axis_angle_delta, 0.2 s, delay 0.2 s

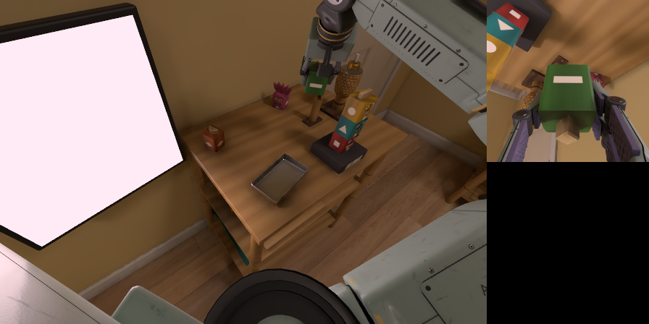R 776 76 243, 51 8 -86, -15 99 0, 49. Base. Camera 227 32 505, 60 27 -75, 42 -91 0

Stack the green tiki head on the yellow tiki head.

position: 0.2 -4.7 3.0; rotation: 0.00 0.01 -1.00 28.4; gripper: 4.0
base: 0.0 0.0 0.0
